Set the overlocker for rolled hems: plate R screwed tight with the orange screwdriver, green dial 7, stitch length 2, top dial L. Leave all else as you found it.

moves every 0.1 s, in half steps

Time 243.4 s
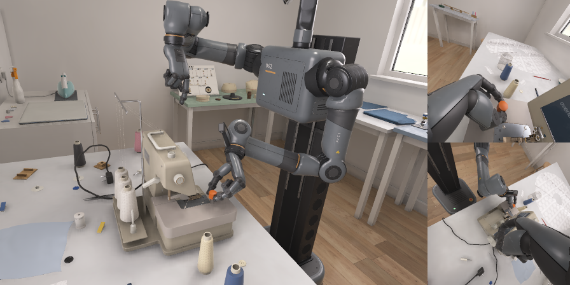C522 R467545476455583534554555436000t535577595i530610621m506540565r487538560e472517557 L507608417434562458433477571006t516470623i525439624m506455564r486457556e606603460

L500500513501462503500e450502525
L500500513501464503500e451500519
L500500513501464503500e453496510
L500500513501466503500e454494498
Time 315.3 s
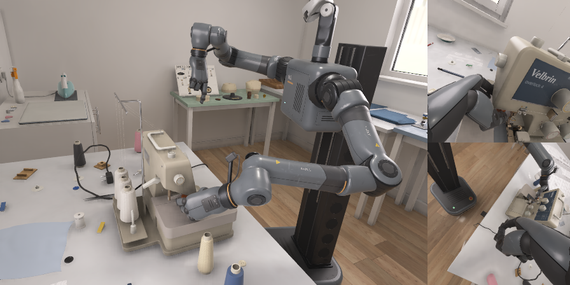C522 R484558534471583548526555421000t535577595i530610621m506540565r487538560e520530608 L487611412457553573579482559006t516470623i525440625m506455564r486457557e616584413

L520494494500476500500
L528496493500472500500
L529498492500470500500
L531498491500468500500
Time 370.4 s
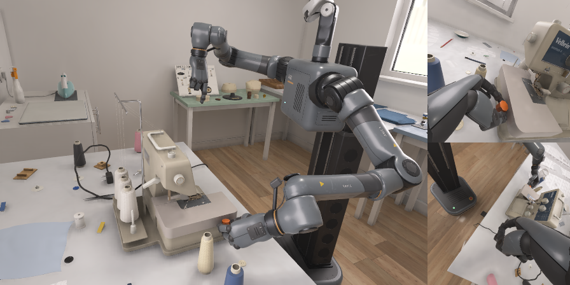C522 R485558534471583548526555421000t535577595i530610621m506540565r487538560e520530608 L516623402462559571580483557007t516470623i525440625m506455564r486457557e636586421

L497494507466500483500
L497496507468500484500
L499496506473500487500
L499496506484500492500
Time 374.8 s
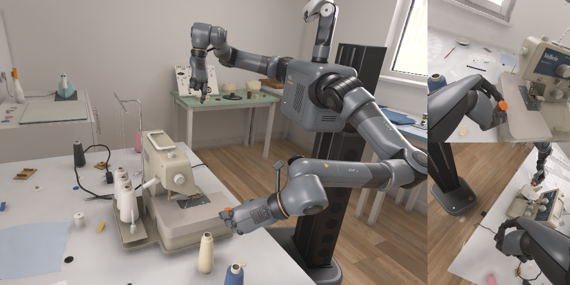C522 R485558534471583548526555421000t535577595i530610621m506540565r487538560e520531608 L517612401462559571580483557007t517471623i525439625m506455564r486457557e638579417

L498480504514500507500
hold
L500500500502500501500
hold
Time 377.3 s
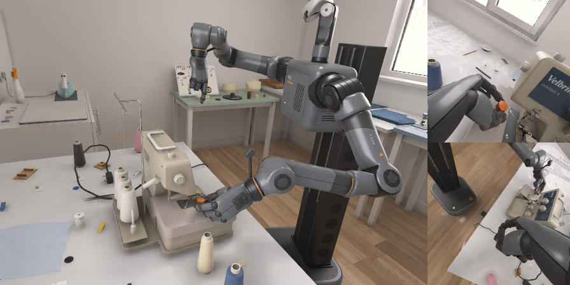C522 R485558534471583548526555421000t535577595i530610621m506540565r487538560e520531608 L498610407429550550548482586006t516470623i525440625m506455564r486457557e631597429

L485498504504500495500
L471498510506502492500
L464500514
L466502515501502498500
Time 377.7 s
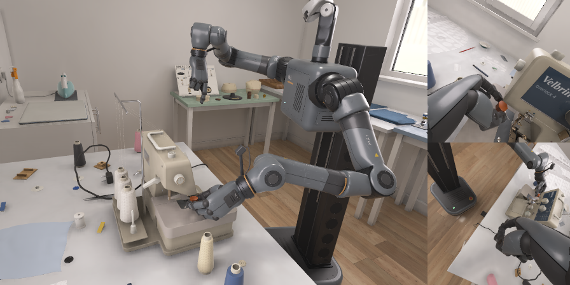C522 R484558534471583548526555421000t535577595i530610621m506540565r487538560e520531608 L492610409432551552548478585006t516470623i525440625m506455564r486457557e625597427

L468500516
L472500517
L480502513
L489502508
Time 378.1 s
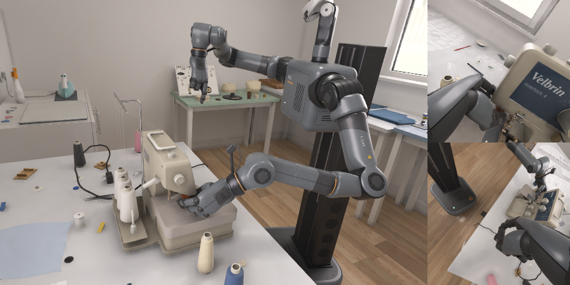C522 R485558534471583548526555421000t535577595i530610621m506540565r487538560e520531608 L487610412432551552548477585006t516470623i525440625m506455564r486457557e619599428

L496504505
L499508502
L500506500
hold
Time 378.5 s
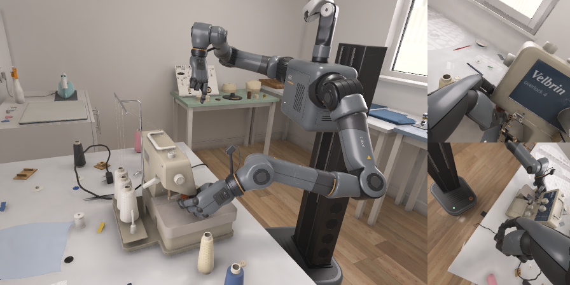C522 R485558534471583548526555421000t535577595i530610621m506540565r487538560e520531608 L487611413432551552548478585006t516470623i525440625m506455564r486457557e619599428

hold
hold
hold
hold
L502504501501502498500
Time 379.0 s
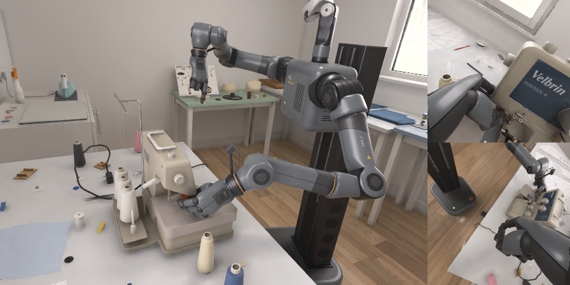C522 R485558534471583548526555421000t535577595i530610621m506540565r487538560e520531608 L487611413432551552548478585006t516470623i525440625m506455564r486457557e619599428

L501504498501514498500e506474470
L497506496500528500500
L497506496500534500500
L497504496501534498500
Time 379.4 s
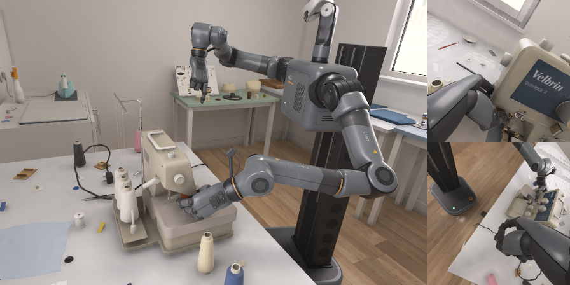C522 R485558534471583548526555421000t535577595i530610621m506540565r487538560e520531608 L487611413443551564564478574006t517470623i525440625m506455564r486457557e619592420

L497504496501534498500
L495506496501534498500
L497504496501534498500
L497502496500534500500
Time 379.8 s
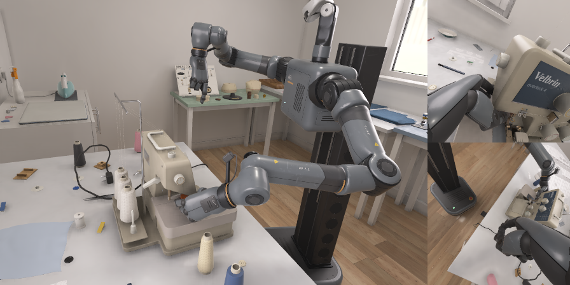C522 R485558535471583548526555421000t535577595i530610621m506540565r487538560e520531608 L486611412458551575578477559006t517470623i525440625m506455564r486457557e614583412

L498498499500522500500
L500494500498506499500
L503494499498488499500
L504496500500474500500
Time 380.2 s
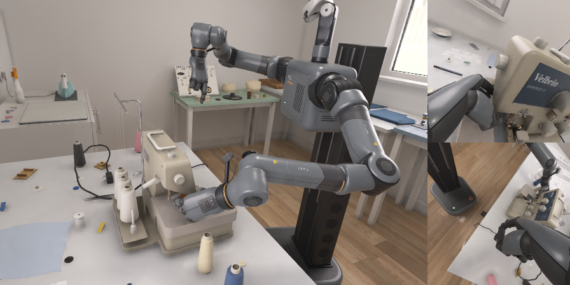C522 R485558534471583548526555421000t535577595i530610621m506540565r487538560e520531608 L486611412461551576579477556006t516470623i525440625m506455564r486457557e613582411

L507498503500466500500
L505500504500466500500
L504500506500466500500
L504500506500466500500
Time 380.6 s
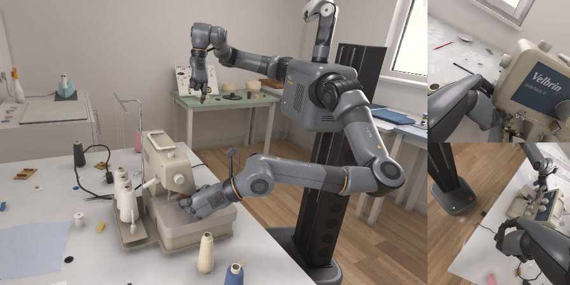C522 R485558534471583548526555421000t535577595i530610621m506540565r487538560e520531608 L487610413443551564563477574006t516470623i525440625m506455564r486457557e619586415

L503500504500466500500
L503502504500468500500
L501504503500478500500e500530531
L500508500500494500500
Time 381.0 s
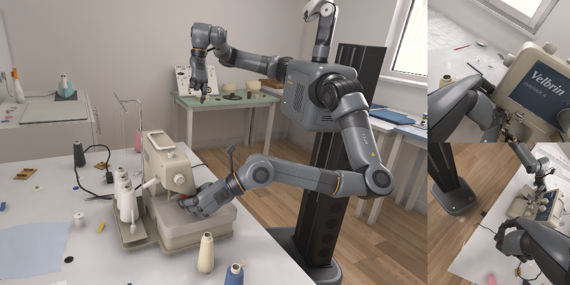C522 R485558534471583548526555421000t535577595i530610621m506540565r487538560e520530608 L487611413432551552548477585006t516470623i525440625m506455564r486457557e620595423

L498508499500514500500
L497506496500528500500
L495506496500534500500
L495504496500534500500
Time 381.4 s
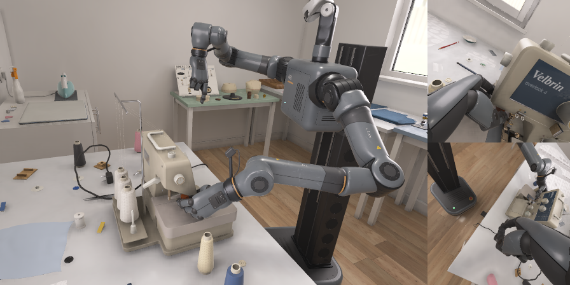C522 R485558535471583548526555421000t535577595i530610621m506540565r487538560e520530608 L487611413443551564564478574006t517470623i525440625m506455564r486457557e620587416

L498504495501534498500
L498504495501536498500
L495504496500536500500
L495502497500532500500
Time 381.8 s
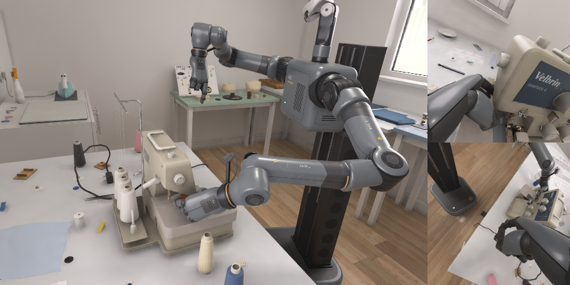C522 R485558535471583548526555421000t535577595i530610621m506540565r487538560e520530608 L486611412461551577580477556006t517470623i525440625m506455564r486457557e615577408

L498498499500522500500
L500494500498506499500
L503494499498488499500
L504496500500474500500e530480492
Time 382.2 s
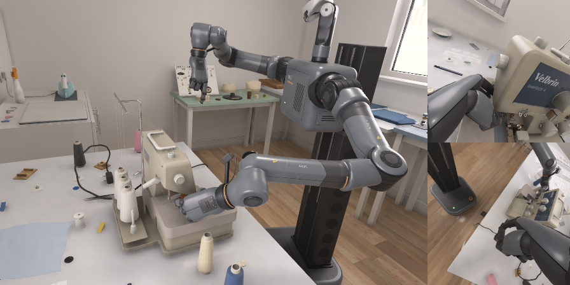C522 R484558534471583548526555421000t535577595i530610621m506540565r487538560e520530608 L486611412460551576579477557006t516470623i525440625m506455564r486457557e613576408

L505496503500468500500
L505498507500466500500
L504498506500466500500
L503500504500466500500
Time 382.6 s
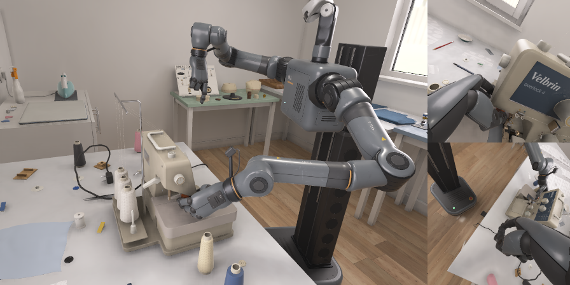C522 R485558534471583548526555421000t535577595i530610621m506540565r487538560e520531608 L487610413445552566565477572006t516470623i525440625m506455564r486457557e620578409

L503502504500464500500
L503502504500466500500t506477492i498524489
L502504501499480502500
L500506500499496502500
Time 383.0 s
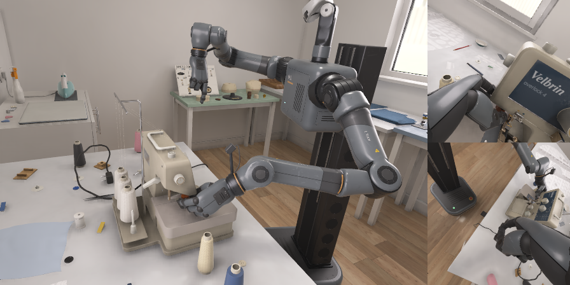C522 R485558535471583548526555421000t535577595i530610621m506540565r487538560e520531608 L487611413432551552548478585006t517470623i525440625m506455564r486457557e622591419

L498508499500514500500
L497504496500524500500
L497504496500518500500
L499504497501508498500
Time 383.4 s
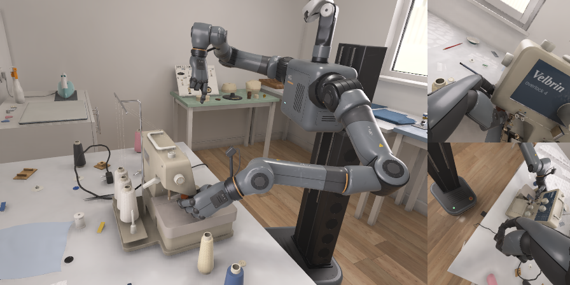C522 R485558534471583548526555421000t535577595i530610621m506540565r487538560e520531608 L487611413438551560558478578006t517470623i525440625m506455564r486457557e621584414

L500504500501502498500
hold
L500504500500502500500
L498504499500514500500
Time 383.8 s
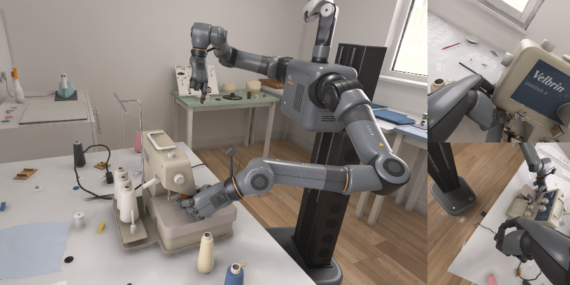C522 R485558535471583548526555421000t535577595i530610621m506540565r487538560e520531608 L487611413439551561559477578006t517470623i525440625m506455564r486457557e621583413

L496504498501528498500
L497504496501534498500
L496504494501534498500
L496504494498534499500e465464481
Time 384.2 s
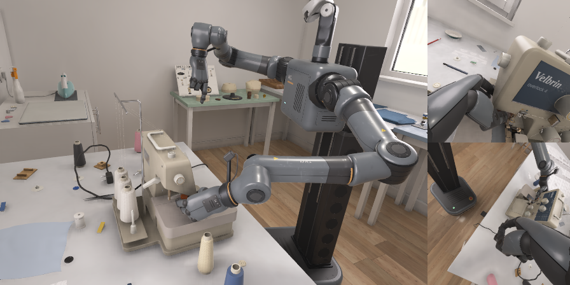C522 R485558535471583548526555421000t535577595i530610621m506540565r487538560e520531608 L486611412456551574576477561006t518470623i525440625m506455564r486457557e616569405

L496502498498532499500
L497498501500522500500
L500494500500506500500t503477492
L503494499500486500500
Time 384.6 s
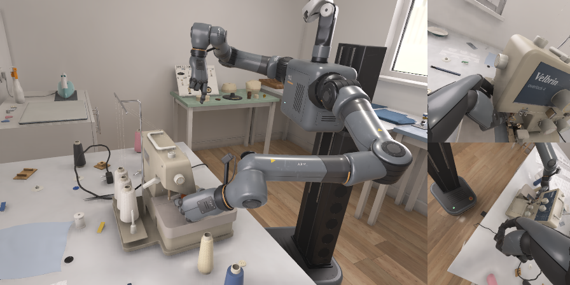C522 R484558534471583548526555421000t535577595i530610621m506540565r487538560e520531608 L486611412464551578582477553006t516470623i525440625m506455564r486457557e612569404

L504496500500472500500
L505498503500468500500
L504498506500468500500
L503498508500468500500
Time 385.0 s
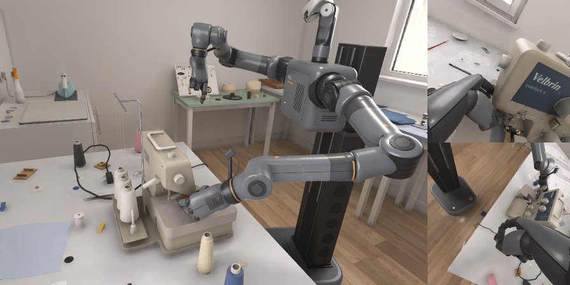C522 R485558534471583548526555421000t535577595i530610621m506540565r487538560e520531608 L487611413448552568568477570006t515470623i525440625m506455564r486457557e617565403

L504500506502466501500
L504500502502464501500
L504502502500466500500t507477492
L502504501497478501500
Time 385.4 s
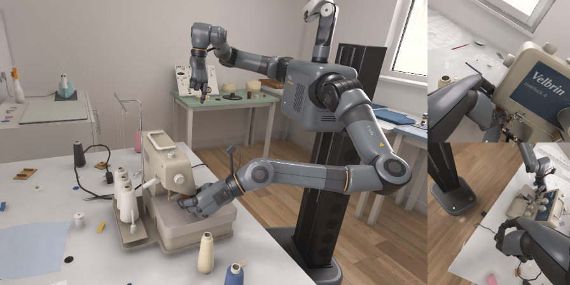C522 R485558534471583548526555421000t535577595i530610621m506540565r487538560e520531608 L487611413433551554549477584006t516470623i525440625m506455564r486457557e622583413

L499506502499494502500
L496506498500514500500e496466476
L497504496500528500500
L497504496500534500500
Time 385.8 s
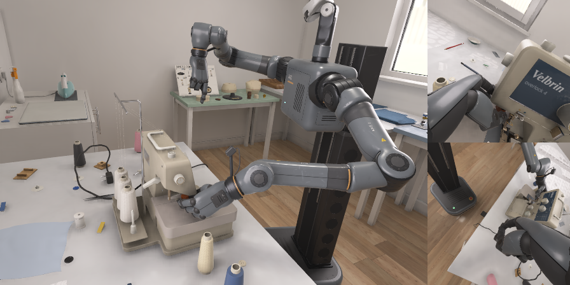C522 R485558534471583548526555421000t535577595i530610621m506540565r487538560e520530608 L487611413439551561559478578006t517470623i525440625m506455564r486457557e621579410

L495504496501534498500
L495504496501532498500e458390453
L497504492499530497500e460424472
L497504492498530499500
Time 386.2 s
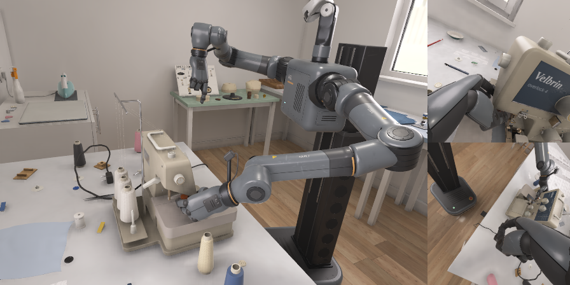C522 R485558535471583548526555421000t535577595i530610621m506540565r487538560e520531608 L486611412455551573575477562006t518470623i525440625m506455564r486457557e614559401

L496504498500534500500
L496498503500526500500
L501494503e493504501
L507492499500496500500e507476495
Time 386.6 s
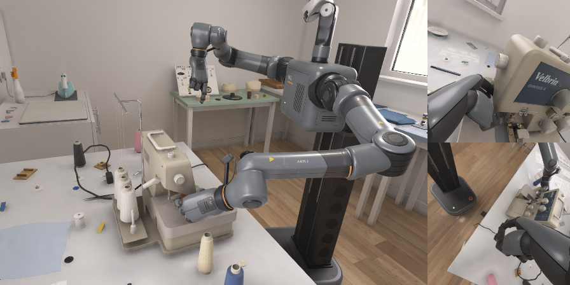C522 R484558534471583548526555421000t535577595i530610621m506540565r487538560e520531608 L487611412465551578583477552006t517470623i525440625m506455564r486457557e611562402

L513492495500482500500e520458492
L519496493500476500500e520440490
L521498493500478500500e513430491
L520500492501480498500e515454496
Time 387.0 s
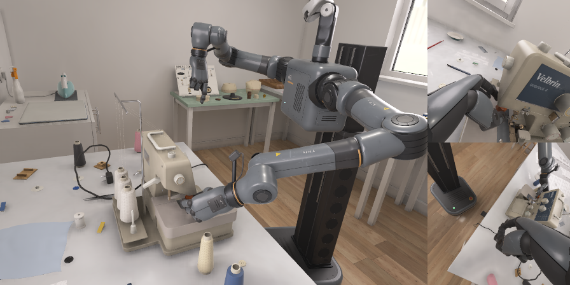C522 R485558534471583548526555421000t535577595i530610621m506540565r487538560e520530608 L490610410453552572574477564006t517470623i525440625m506455564r486457557e615550400

L517500497500480500500e533504505
L516500503502480501500
L518498500502478501500
L524498492500472500500
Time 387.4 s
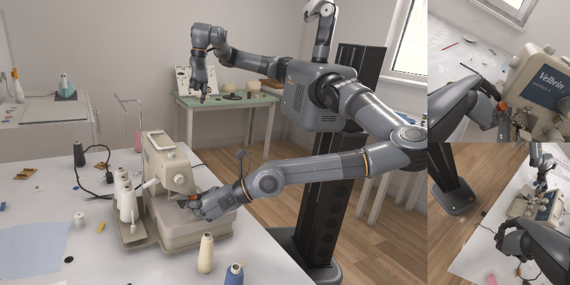C522 R485558534471583548526555421000t535577595i530610621m506540565r487538560e520531608 L494610410443551564563477574006t517470623i525440625m506455564r486457557e623559403

L528498489499468502500
L525498490499470502500t504477492
L519498493500476500500
L507498499500488500500
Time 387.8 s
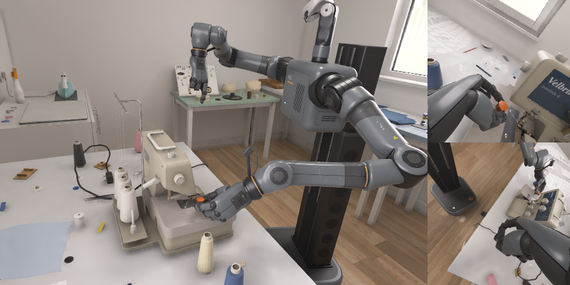C522 R485558534471583548526555421000t535577595i530610621m506540565r487538560e520531608 L498610407431551551547477585006t516470623i525440625m506455564r486457557e633577413

hold
hold
L500500500
hold
hold
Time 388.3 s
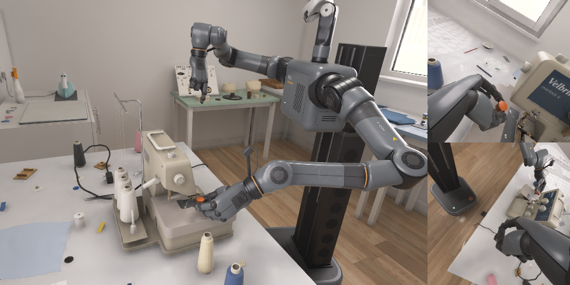C522 R485558534471583548526555421000t535577595i530610621m506540565r487538560e520531608 L498609407431551551547477585006t515470623i525440625m506455564r486457557e633578414

L488500507497502501500
L474500512495504502500
L468500516493504501500
L468500516494502499500
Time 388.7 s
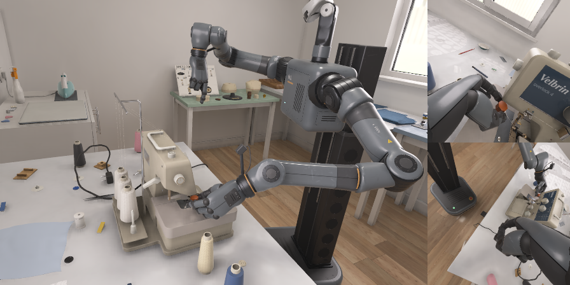C522 R485558534471583548526555421000t535577595i530610621m506540565r487538560e520531608 L493610410432553551549481585006t515470623i525440625m506455564r486457557e629580413

L470500517
L472502516
L480502513
L489502508
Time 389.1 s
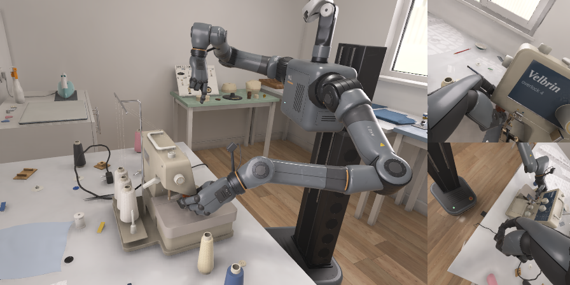C522 R485558534471583548526555421000t535577595i530610621m506540565r487538560e520531608 L487610413432553550549481585006t515470623i525440625m506455564r486457557e623584414

L496502505
hold
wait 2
Lt507477492
hold
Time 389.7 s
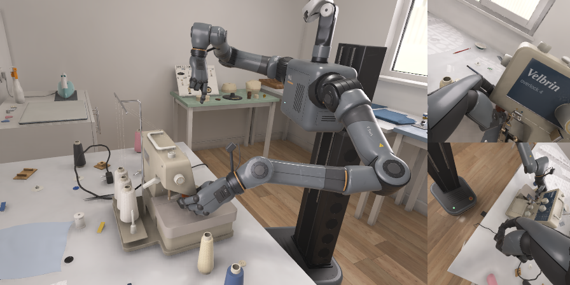C522 R485558534471583548526555421000t535577595i530610621m506540565r487538560e520531608 L487610413432553550549481585006t515470623i525440625m506455564r486457557e623584414

hold
L500504500
L500510500
hold
